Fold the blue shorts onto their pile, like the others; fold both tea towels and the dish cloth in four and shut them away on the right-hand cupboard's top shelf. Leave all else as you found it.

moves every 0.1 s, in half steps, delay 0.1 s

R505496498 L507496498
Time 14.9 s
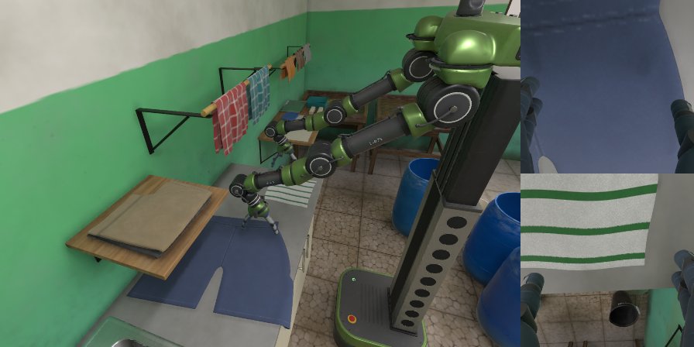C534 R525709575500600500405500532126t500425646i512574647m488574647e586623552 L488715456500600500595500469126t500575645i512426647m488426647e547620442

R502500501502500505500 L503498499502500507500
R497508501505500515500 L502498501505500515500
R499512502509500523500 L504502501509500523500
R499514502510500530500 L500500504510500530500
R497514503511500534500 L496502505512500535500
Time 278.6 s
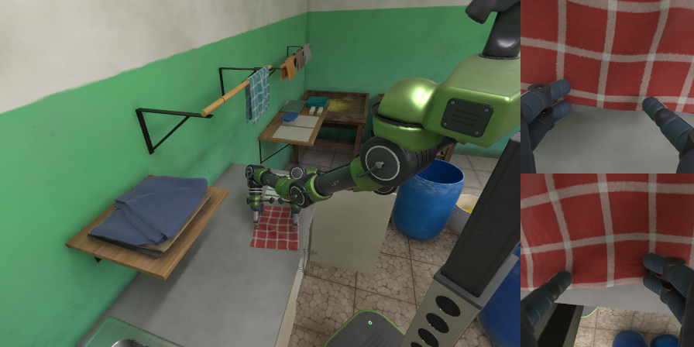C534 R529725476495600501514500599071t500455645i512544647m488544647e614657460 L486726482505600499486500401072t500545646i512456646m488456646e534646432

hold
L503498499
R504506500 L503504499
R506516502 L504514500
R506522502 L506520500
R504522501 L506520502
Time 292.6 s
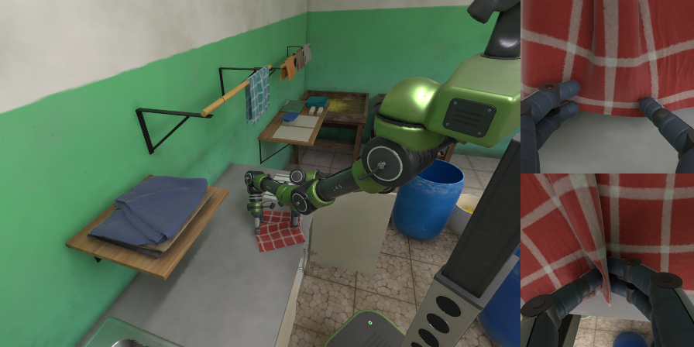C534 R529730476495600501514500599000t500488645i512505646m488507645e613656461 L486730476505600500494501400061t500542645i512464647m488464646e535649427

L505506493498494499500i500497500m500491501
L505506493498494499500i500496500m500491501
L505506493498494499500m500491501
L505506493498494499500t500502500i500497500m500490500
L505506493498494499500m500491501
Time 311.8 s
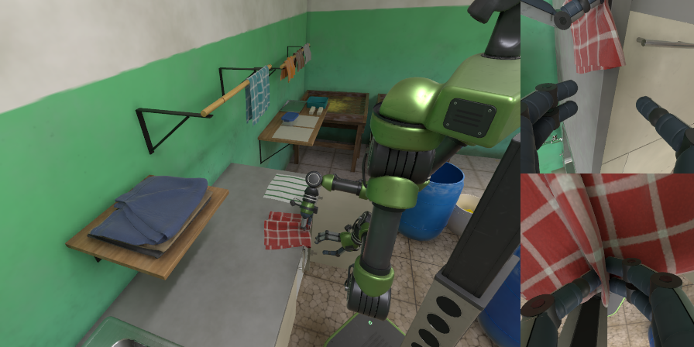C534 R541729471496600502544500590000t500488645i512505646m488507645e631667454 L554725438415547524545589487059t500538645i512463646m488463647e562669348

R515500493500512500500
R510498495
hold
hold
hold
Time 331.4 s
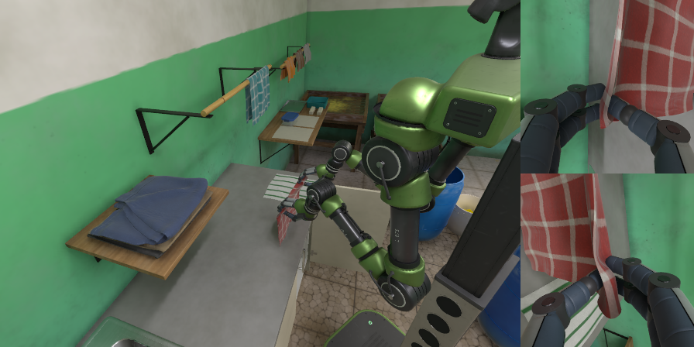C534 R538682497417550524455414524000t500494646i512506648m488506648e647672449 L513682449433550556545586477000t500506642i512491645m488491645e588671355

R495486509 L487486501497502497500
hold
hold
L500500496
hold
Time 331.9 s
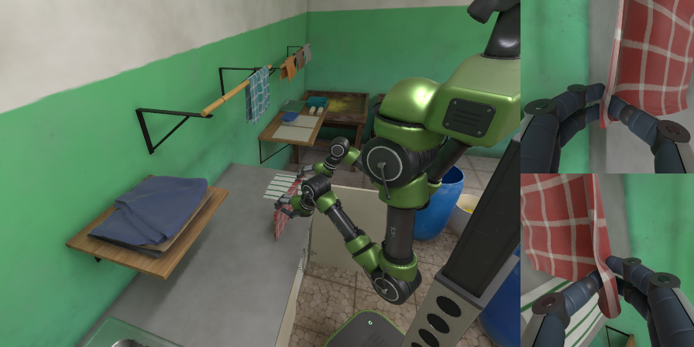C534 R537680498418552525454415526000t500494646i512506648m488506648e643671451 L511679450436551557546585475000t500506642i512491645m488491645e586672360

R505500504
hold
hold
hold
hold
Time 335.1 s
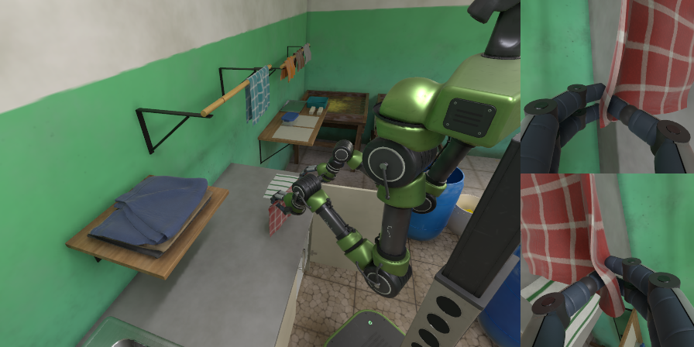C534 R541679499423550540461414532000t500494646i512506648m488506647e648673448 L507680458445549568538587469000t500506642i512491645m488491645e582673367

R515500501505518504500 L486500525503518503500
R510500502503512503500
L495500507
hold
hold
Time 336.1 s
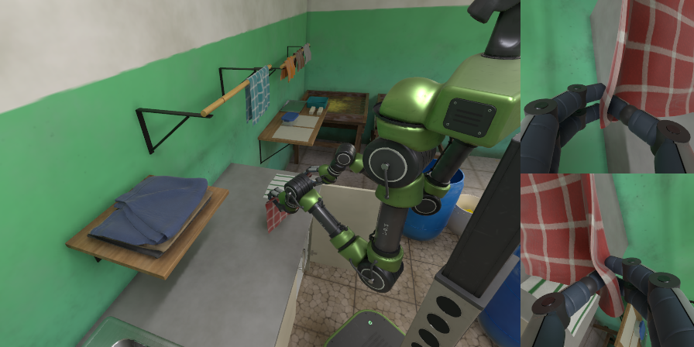C534 R543679500428546552468412534000t500494646i512506648m488506647e650673446 L504679463453546576532588466000t500506642i512491645m488491645e579674371

R503444499e497450501 L501444498e497450503
R503438499e497446503 L501438496e496448505
R503444499e497448501 L501442498e497448503
R504456500e503450499 L501456498e501448498
R504476500e505464498 L501476498e503462497
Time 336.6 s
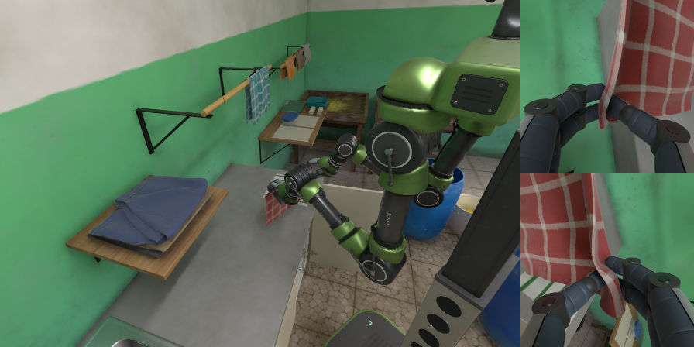C534 R543668500428546552468412534000t500494646i512506648m488506647e650663446 L504668463453546576532589466000t500506642i512491645m488491645e579664371

hold
hold
R502500501
hold
hold
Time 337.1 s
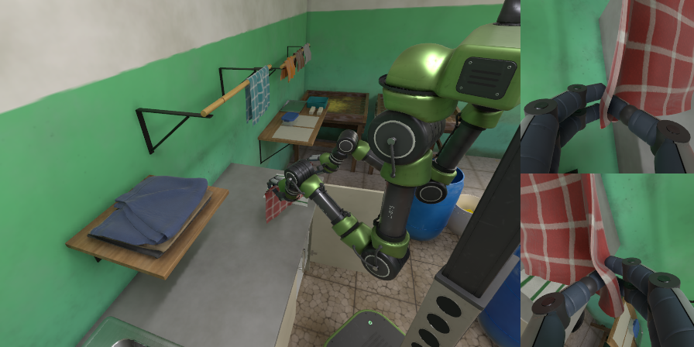C534 R543665500428546552468412534000t500494646i512506648m488506647e650658446 L504665463453546576532588466000t500506642i512491645m488491645e580659370

hold
hold
R506500502 L502500501 B499501500
R507500505 L503500503 B498502500
R507500509 L503500508 B498504500
R507498511 L505500510 B497505500
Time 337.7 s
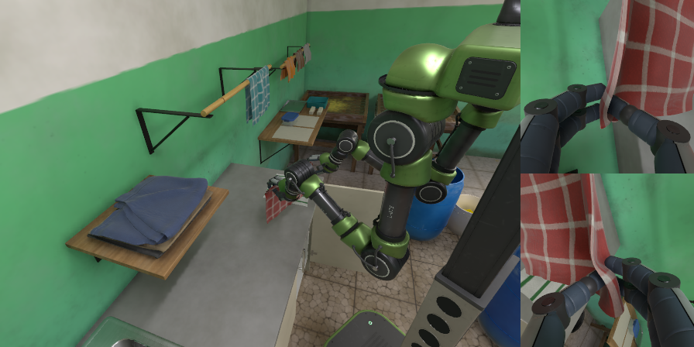C534 R543665500428546551468412535000t500494646i512506648m488506647e650658446 L504665464453546576532588466000t500506642i512491645m488491645e579659370

R507500515 L505500515 B495506500
R507500520 L506500517 B494507500
R513500522 L509500521 B494509500
R513500527 L510500523 B493510500
R513500528 L511500528 B492510500
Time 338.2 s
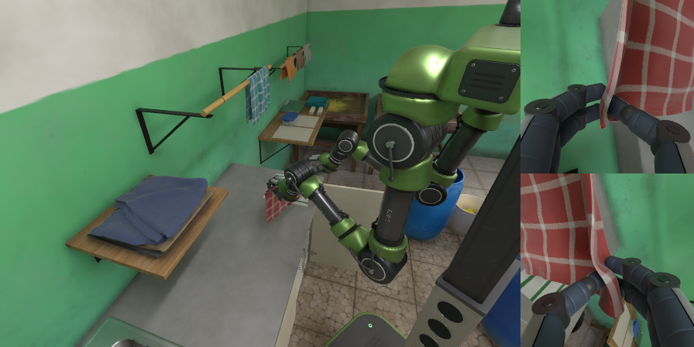C534 R543665500428546552468412534000t500494646i512506648m488506647e649658442 L504665463453546575532589466000t500506642i512491645m488491645e576659367

R514500531 L510500530 B492511500
R515500534 L513500533 B492512500
R516500536 L514500535 B491513500
R516500538 L514500535 B491513500
R517500539 L514500535 B491513500
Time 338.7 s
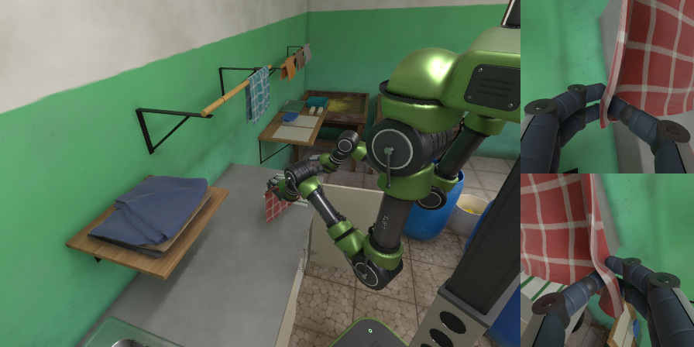C534 R543665499428546551468412535000t500494646i512506648m488506647e646658437 L504665463453546575532589466000t500506642i512491645m488491645e571659363

R517500539 L514500535 B490513500
R517500541 L516500538 B490514500
R517500539 L516500538 B490514500
R516500538 L514500535 B491513500
R516500538 L512502535 B491512500
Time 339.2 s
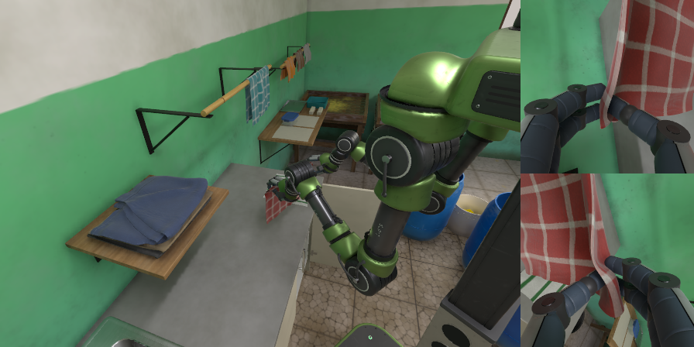C534 R543665499428546551468412534000t500494646i512506648m488506647e642658430 L504665463453546575532589466000t500506642i512491645m488491645e565659359

R516500538 L514500535 B491512500
R516500536 L515500534 B492511500
R516500532 L514500531 B493511500
R515500529 L512500526 B493510500
R512500526 L510500525 B493509500
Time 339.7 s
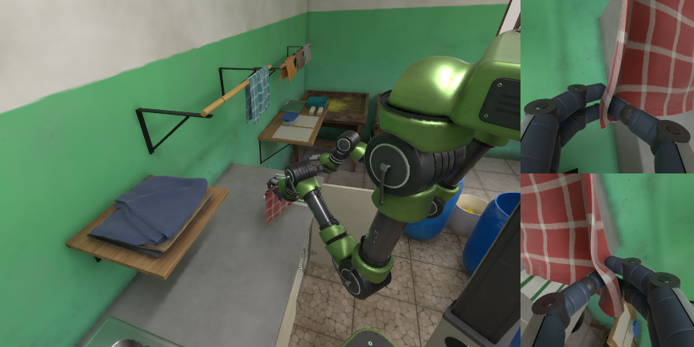C534 R543665500428546551468412534000t500494646i512506648m488506647e639657426 L504665463453546575532589466000t500506642i512491645m488491645e560659356

R511500521 L509500521 B494507500
R512500519 L508500518 B496506500
R511500517 L507500515 B497505500
R507500515 L506500513 B497504500
R505500510 B498503500
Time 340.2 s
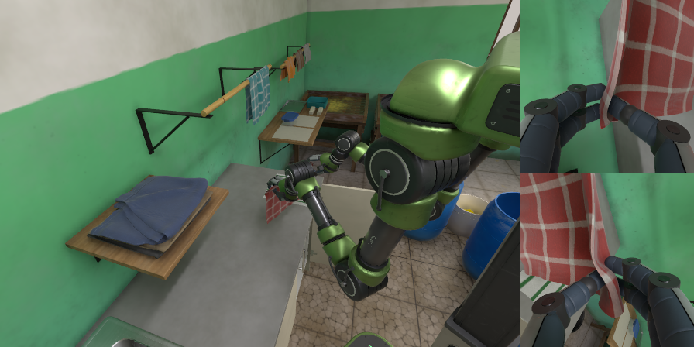C534 R544665500428546551468412534000t500494646i512506648m488506647e636657423 L504665463453546575532588466000t500506642i512491645m488491645e558659355

L504500501
hold
R504500501
hold
hold
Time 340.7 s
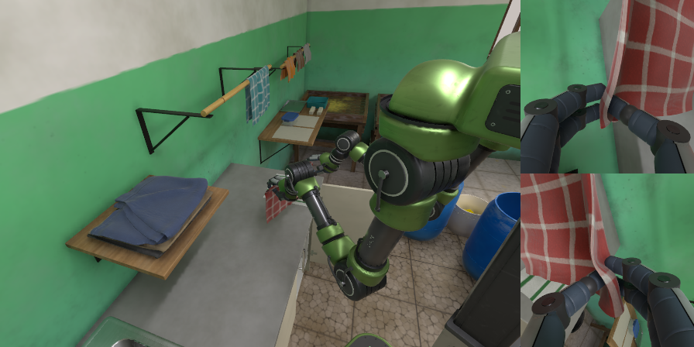C534 R544665500428546551468412534000t500494646i512506648m488506647e636657423 L504665464453546575532588466000t500506642i512491645m488491645e557659355

hold
hold
R501498498 L501498498500500500500
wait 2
Ri500479489
hold
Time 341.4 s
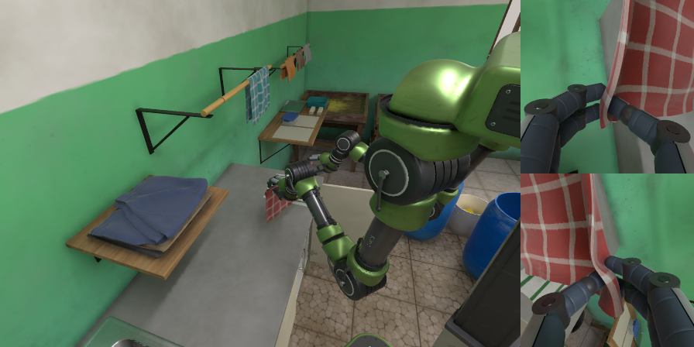C534 R544665500428546551468412534000t500494646i512506648m488506647e636657423 L505664464453546576532589466000t500506642i512491645m488491645e557659355

R503500499
R506500500500504500500 L499502504500504500500
R511502500500512500500 L496504516500510500500
R516504502500518500500 L493504525499516502500
R518504503502522501500 L492504533499520502500
R518504503502522501500 L491504535500522500500
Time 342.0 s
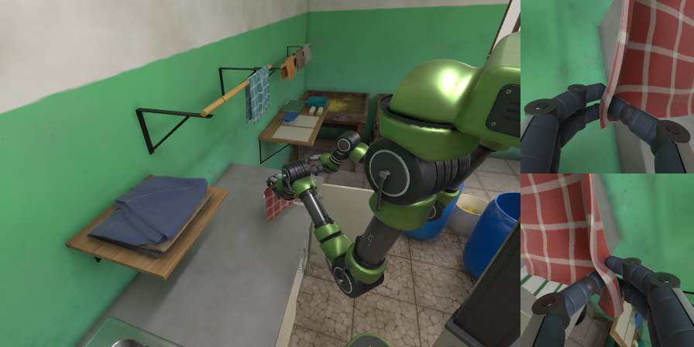C534 R545665500431547555470412536000t500494646i512506648m488506647e636657422 L504665466457546578530589465000t500506642i512491645m488491645e556658357

R518506503500524500500 L490506537500522500500
R516506502500524500500 L491506540500522500500
R516506502500524500500 L493506540499524502500
R517506500500524500500 L493504542499524502500
R517506500500526500500 L493506542500524500500
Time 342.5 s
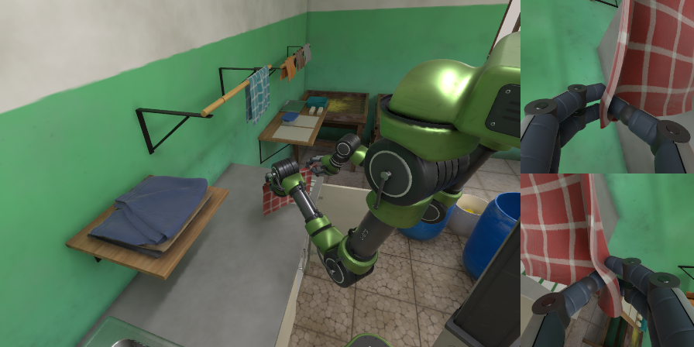C534 R549666502443547567477412541000t500494646i512506648m488506647e638658420 L502666476473545585522589460000t500506642i512491645m488491645e552657364

R517506500500526500500 L494506545498526499500
R515506499500526500500 L496506545498526499500
R515508499500526500500 L496506545497526501500
R513508499500528500500 L497506546500526500500
R513508499501528498500 L499506549500526500500
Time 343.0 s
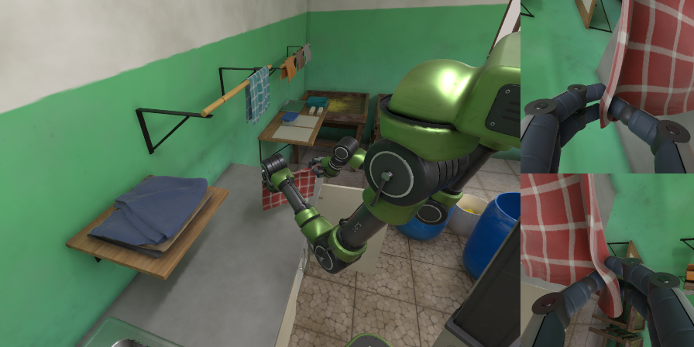C534 R552667502457547577486412545000t500495646i512506648m488506647e638658419 L501667486490546588514589456000t500506642i512491645m488491645e546654372

R511508498501528498500 L499506549500526500500
R511508498500528500500 L500508551497526501500
R511508498500530500500 L502508552497528501500
R511508498500530500500 L504508553497528501500
R510510497498530499500 L506508552497528501500
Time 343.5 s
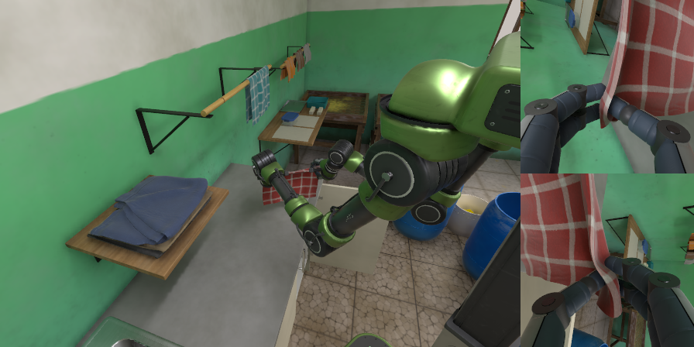C534 R554669503474547585496412547000t500495646i512506648m488506647e636657418 L501669497509546588505588453000t500506642i512491645m488491645e540648382

R508510497498530499500 L508510552497528501500
R508512497498530499500 L507510554497528501500
R506510496498530499500 L509510555497528501500
R505512498498530499500 L511512556497526501500
R505514498498530499500 L514512554497526503500
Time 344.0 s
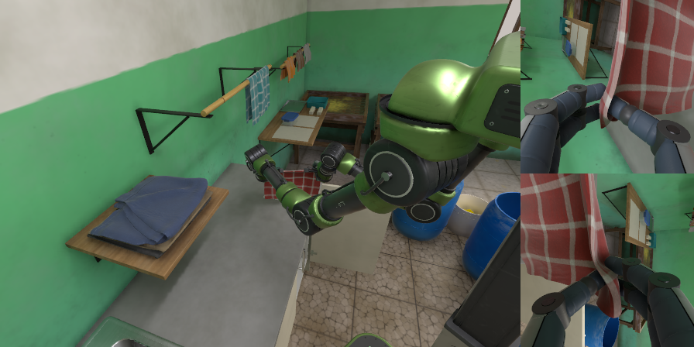C534 R556671502494548587506413549000t500495646i512506648m488506647e632656420 L503671509527547584494588452000t500506642i512491645m488491645e533639394

R504518500498530499500 L514514552497526503500
R504522500496528499500 L515518551495524502500
R503528503496524500500 L515526546495520502500
R504536501494518500500 L512534530494514504500
R504546495493510502500 L508542512493506506500
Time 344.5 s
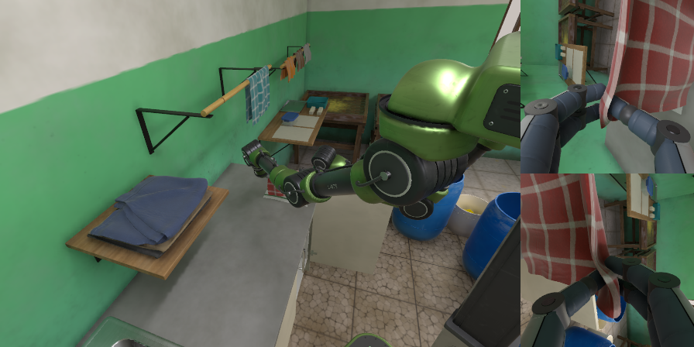C534 R557676503512550586516414548000t500495646i512506648m488506647e626655422 L506676520541550576485586452000t500506642i512491645m488491645e527624408

R499548485493506502500 L504546491492500505500
R496548471493502502500 L497544473492498503500
R494536470 L494532470
hold
L499506491
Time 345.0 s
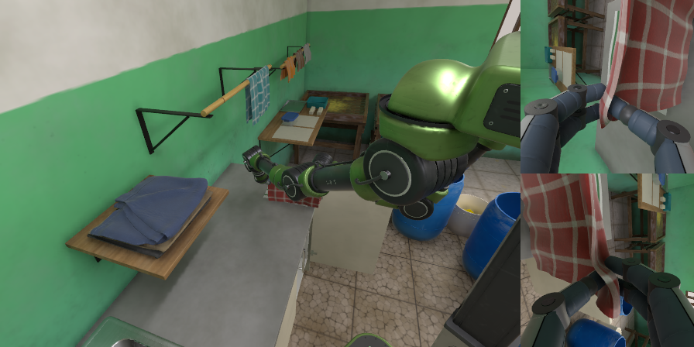C534 R556685500515554583519416551000t500495646i512506648m488506647e626655422 L505685517541554574482584449000t500506642i512491645m488491645e526621411

hold
hold
L504498500499500502500
R504504495 L503498497
R498512482497500501500 L499508485497500503500
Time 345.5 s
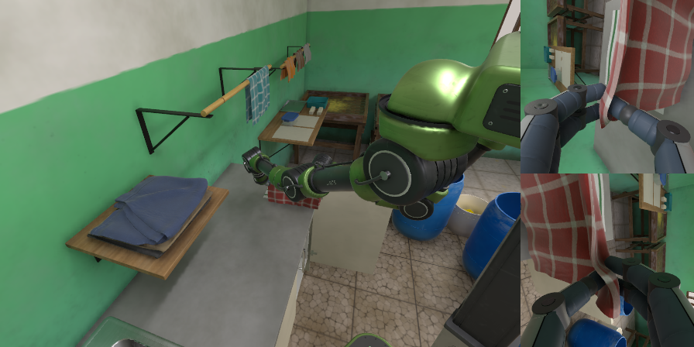C534 R555685499515554583519416552000t500495646i512506648m488506647e626655421 L505686517541554573482584449000t500506642i512491645m488491645e526621410

R493522467495500502500 L492518469494498504500
R489530455491500501500 L488526457492498503500
R489532451490500503500 L486528452490500503500
R487532450490500503500t500525485 L486528452490500503500
R487532450490500503500 L486530452490500505500
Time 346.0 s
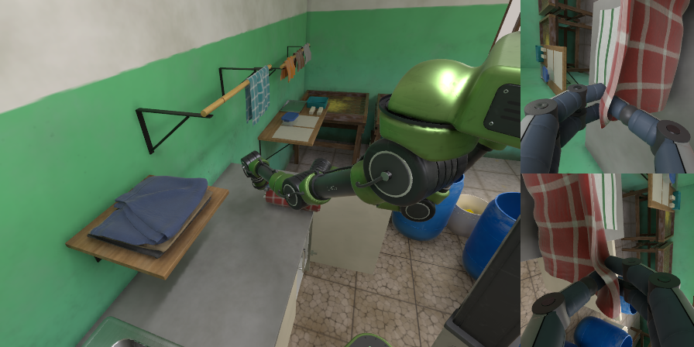C534 R553690492514558580520419555000t500495646i512506648m488506647e626655420 L503691510540558571480581445000t500506642i512491645m488491645e526625407

R486532452490498503500 L485530454490498505500
R488534453490498503500 L485530454490500505500
R488534453490500503500 L487530455490500505500
R488534453490500505500 L487530455492500505500
R488534453490500503500 L487532456492498505500
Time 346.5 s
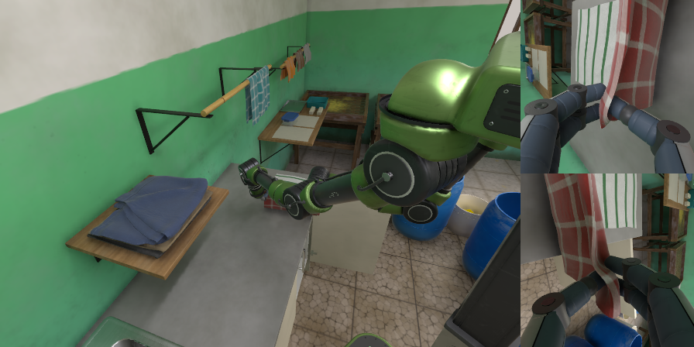C534 R550696484513563577521423560000t500495646i512506648m488506647e626655418 L500697501539563567478577440000t500506642i512491645m488491645e526630402

R489536455490500503500 L488532457492498503500
R489536455490500503500 L488532459492500503500
R490536458492500503500 L488532459492500503500
R490536458492498503500 L488534459492500503500
R490536458492498503500 L489534462492498503500
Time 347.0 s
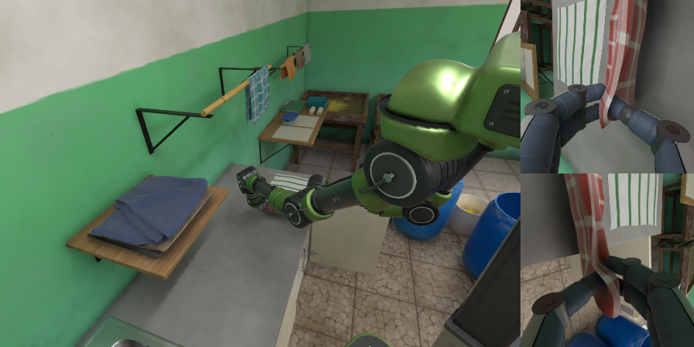C534 R546704473511568572524428565000t500495646i512506648m488506647e626655416 L496705491537568563477573435000t500506642i512491645m488491645e527634397

R490536458 L489532462492498503500
R490536458493500502500 L489532462492500503500
R492534460493500502500 L489532462
R492534460 L488532463495500502500
R491534462495500502500 L490532464495498502500
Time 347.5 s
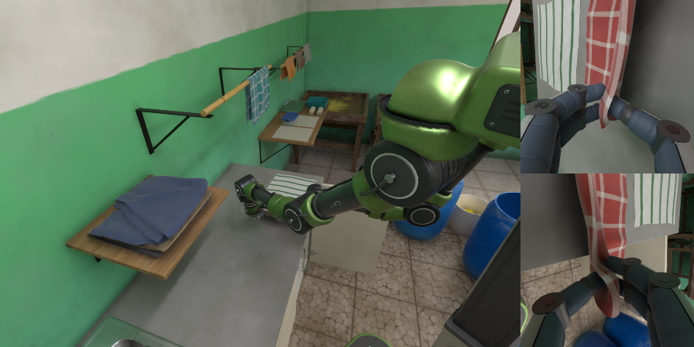C534 R543712465510572569525431568000t500495646i512506648m488506647e625655415 L493712483536571560476569432000t500506642i512491645m488491645e526637394

R492534460495500502500 L489530466494498504500
R493534463495500502500 L490530464
R493532463 L489528466495500502500
R493532463496498500500 L489528466
R492530465 L491526469497500503500
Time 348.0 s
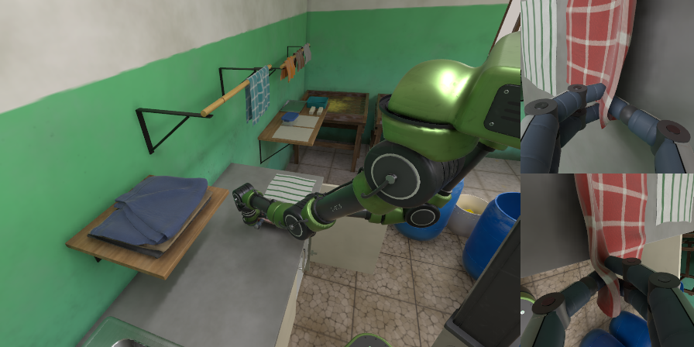C534 R541719458509574567525433570000t500495646i512506648m488506647e624655414 L490719475536574558475567430000t500506642i512491645m488491645e526639390

R494530466496500500500 L491526467497500503500
R494528466 L491526467
R494526466497500501500 L491524469
R494526466 L492522471497498501500
R494524466497500501500 L492522471
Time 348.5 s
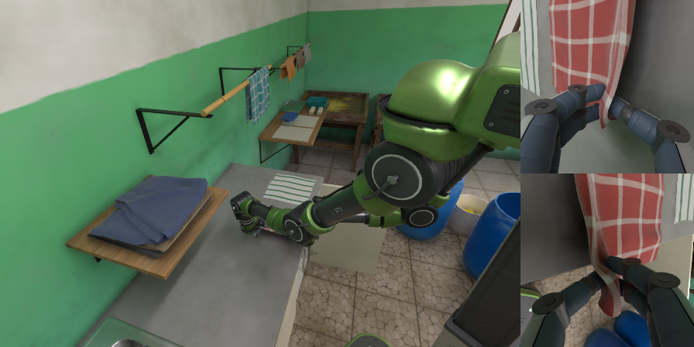C534 R538724451509575566525435571000t500495646i512506648m488506647e622654412 L488725468535575556474566429000t500506642i512491645m488491645e525640387

R495524468 L492520471
R498518476 L495514479
hold
hold
hold
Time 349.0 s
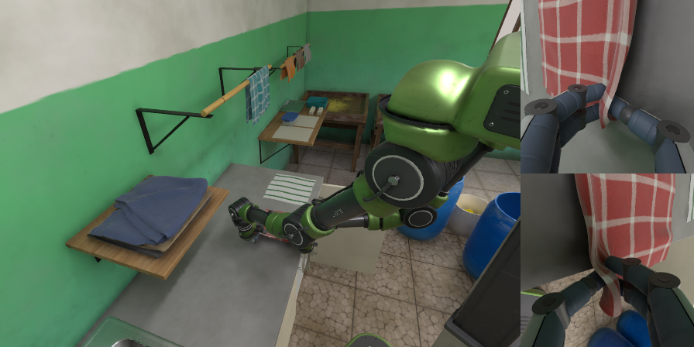C534 R536728446509575565526435572000t500495646i512506648m488506647e619653411 L486728463535575556475565428000t500506642i512491645m488491645e525641385

hold
R506500500 L503498503499500502500
Rt500521488i500482491m500483492 L503496503t500487494i500512495m500512495
R507498503t500506495i500495495m500495496 L504494506t500492497i500508497m500508497
R509496505t500499499i500499498m500500499 L504492506t500503501i500499500m500499500
R509496505t500488500i500510499m500510500 L505492508t500513503i500492501m500492501
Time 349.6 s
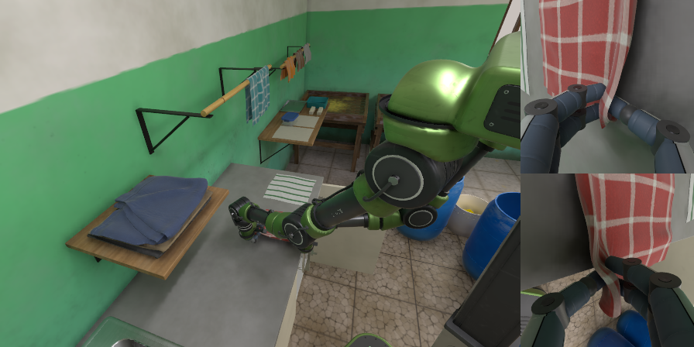C534 R536727446509575565526435572000t500494645i512507647m488506647e620654411 L486728464535575556475565428000t500506642i512491645m488490646e525641385

R508494507t500493500i500504500m500505500 L505490508t500511503i500493501m500494501
R506494507t500486500i500512500m500512500 L507492509t500516502i500487501m500488501
R506492507t500496500i500504500m500504500 L508492507t500506501i500495501m500495501
R506492507t500490500i500510500m500510500 L508492507t500509500i500491500m500491500
R506492507t500492500i500509500m500509500 L506490507t500505500
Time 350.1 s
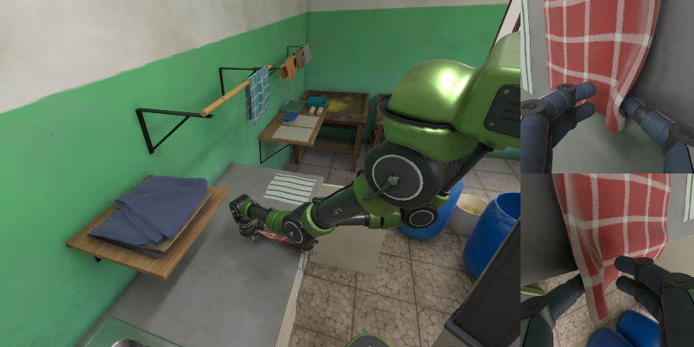C534 R537726448509576565526435572017t500482645i512516647m488516647e621654412 L487726466534575556475565428024t500522645i512480647m488480647e525641386

Li500495500
Rm500505500
R500498489 L498498489499500502500
R498498476 L491498477501498503500
R498498467 L488498470500496504500
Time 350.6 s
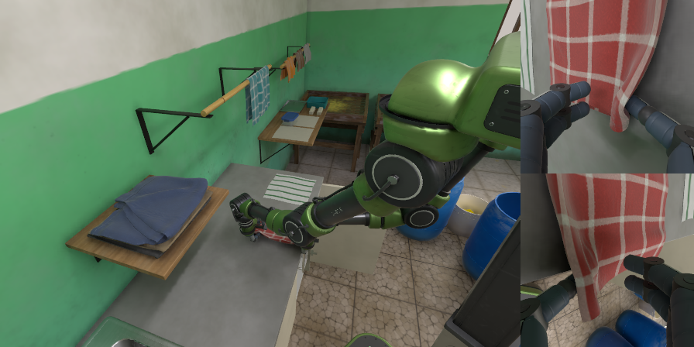C534 R538726448509576565526435572034t500474645i512525647m488525647e621654412 L487726466534576556474564428034t500526645i512475646m488475647e525641386

R499496463 L487496467502494507500
R499492463 L489492466503492510500
R499488463 L492488465503492510500
R498484465 L498482467503492508500
R499480470 L501478470503492508500
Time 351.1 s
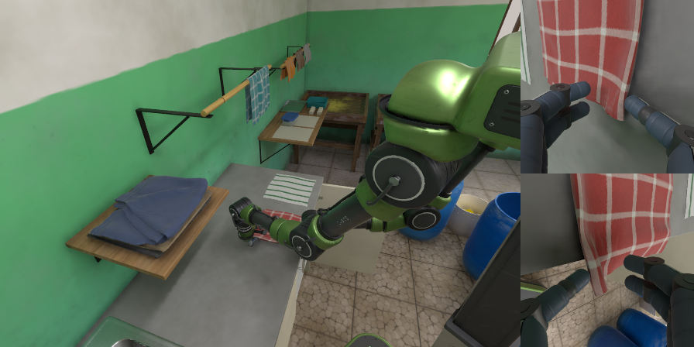C534 R537724440509576565526435572034t500474645i512525647m488525647e621654410 L484724459527577558474564428034t500526645i512475646m488475647e530646379

R499484480 L503482480
hold
hold
R503498499 L503500499
hold
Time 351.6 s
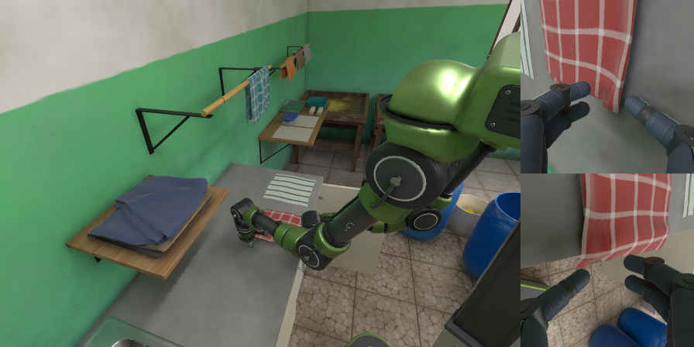C534 R536722437509576565526435572034t500474645i512525647m488525647e621654409 L483722456523576560475564428034t500526645i512475646m488475647e534650374

hold
hold
R524490516504486501500t500499500i500502500m500502500 L510488491504488500500t500501500i500498500m500499500
R546482532508472501500t500497500i500503500m500503500 L515480482509476499500t500503500i500497500m500497500
R562476545511464500500 L523474474511466500500
R565472548511462500500t500497500i500503500m500503500 L528472472511464500500t500503500i500497500m500497500
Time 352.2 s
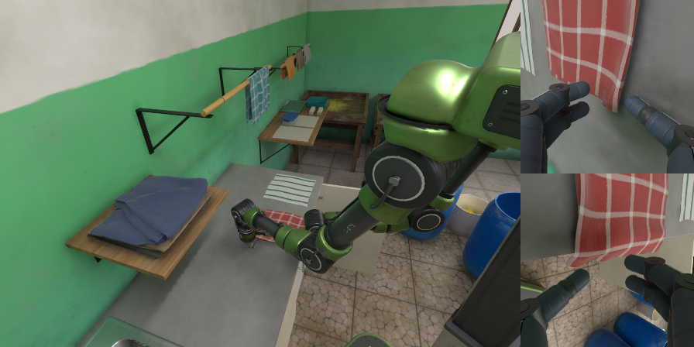C534 R538721438506575566523435572035t500473645i512525647m488526647e626656409 L484721455521576562477565428035t500527646i512474647m488475647e536652371

R560474551513462501500 L532474472511464498500m500498500
R556476551513462501500t500497500i500503500m500503500 L533476470513464499500t500502500i500497500m500497500
R550480553513462499500t500498500 L535480469513464499500t500502500i500498500
R546482554513462499500t500497500i500503500m500503500 L538482467513462499500t500503500i500497500m500497500
R543484555513462499500 L543484467512462496500i500498500
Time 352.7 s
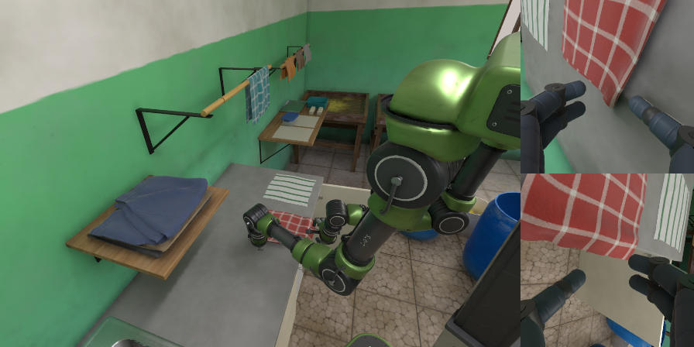C534 R551715450484569571500428570044t500469646i512530647m488530647e645659408 L490716449501569572499572431044t500531646i512470647m488470647e549657358

R539486555513462501500t500497500i500503500m500503500 L548484469512464496500t500503500i500497500m500497500
R535488554513462501500t500498500m500502500 L552486470513464499500i500498500
R533490553513462501500t500497500i500503500m500503500 L556488470513464499500t500503500i500497500m500497500
R530490552513462501500t500498500m500502500 L558492471513464499500t500502500
R526492550513462501500t500498500i500502500m500502500 L560492471513464499500t500502500i500498500m500498500
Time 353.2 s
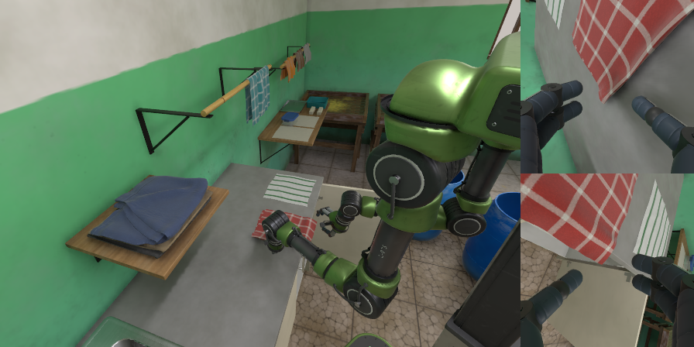C534 R559713463463562569481422560050t500466645i512533647m488533647e657659406 L499712442481562576519578441050t500534646i512467647m488467647e562660344

R525494546514464503500 L566494474513466505500
R525498542514466508500t500498500i500502500m500502500 L569496475514466509500t500502500i500498500m500498500
R524502537515466512500 L575498477512466513500
R523504535516468515500t500498500i500502500m500502500 L578502480512466513500t500502500i500498500m500498500
R522506532516468515500 L581504484513468516500
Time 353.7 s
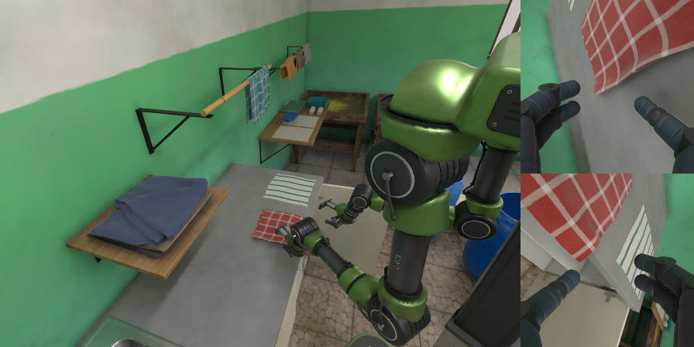C534 R563712473443554562469416545055t500463645i512535647m488535647e663659401 L513711437459554573530584455055t500537645i512465646m488465647e571658327

R519510529517468513500i500502500m500502500 L582508488513468516500t500502500i500498500m500498500
R516514525517468513500t500499500 L585512491513468516500t500501500
R511516521515468512500t500498500i500502500m500502500 L584514498513466516500t500502500i500498500m500498500
R511520517515468512500 L587518503514466514500t500501500
R510522512514468514500t500498500i500502500m500502500 L589520508514466514500t500502500i500498500m500498500
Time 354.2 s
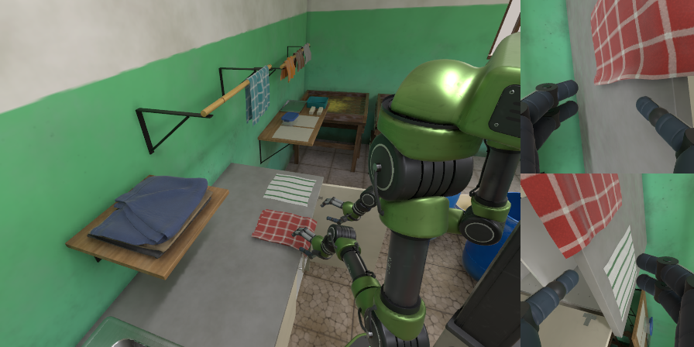C534 R567714479424541551469409527058t500462645i512537647m488537647e664658396 L531713434436541564528591470059t500538645i512463646m488463647e562656319

R511526506516468515500 L589524513514466514500t500501500
R509528504516468515500i500502500 L584526515511468515500t500502500i500498500m500498500
R504536500513474516500t500499500m500501500 L562536513511474515500t500501500
R497544497509480516500t500498500m500502500 L537544510511480517500t500502500
R492548493508484518500i500501500 L516552508511484517500t500501500i500499500m500499500
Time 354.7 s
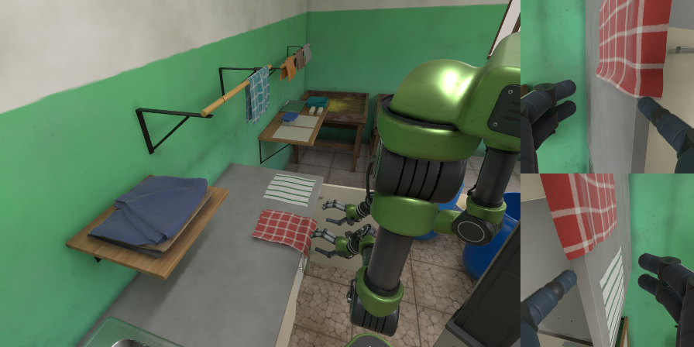C534 R568719480410527535475404510062t500460645i512539647m488539647e660659396 L548718437418527550523596486063t500540645i512461646m488461646e559659336

R490550492507486520500i500502500 L510554508511486517500t500501500i500498500m500498500
R490550492507486520500 L508556507509486516500t500501500
R491548495506488517500i500501500 L509554505509488516500i500499500m500499500
R495532496504492512500 L505536504507492511500
hold
